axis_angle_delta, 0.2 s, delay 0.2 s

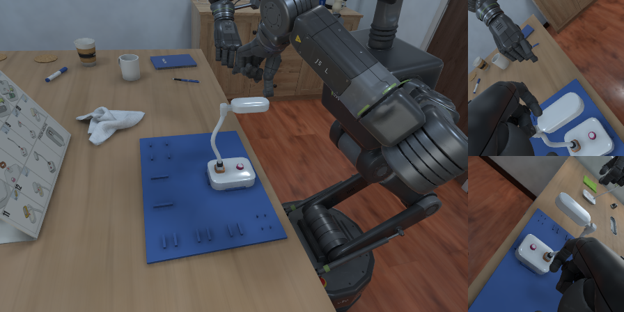R 419 -164 252, 0 0 -100, -1 100 0, 34, tips 15 13 110, 15 81 111, 6 43 74, -10 40 66, -21 39 60. L 429 110 322, 0 0 -100, 2 100 0, 31, tips 16 -15 108, 16 -79 108, 7 -43 74, -10 -40 65, -22 -39 60. Base. Camera 679 696 626, -26 -74 -62, -96 27 8

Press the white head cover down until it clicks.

right position: 0.0 0.0 -0.1; thumb: 0.0 0.0 0.1; index: 0.0 -0.1 -0.1; middle: 0.0 0.0 0.0; ring: 0.0 0.0 0.0; little: 0.0 0.0 0.0
left position: 0.0 1.0 1.0; rotation: 0.62 0.79 -0.06 0.1; gripper: 3.1; thumb: 0.0 0.0 0.0; index: 0.0 0.0 0.0; middle: 0.0 0.0 0.0; ring: 0.0 0.0 0.1; little: 0.0 0.0 -0.1
base: 0.0 0.0 0.0
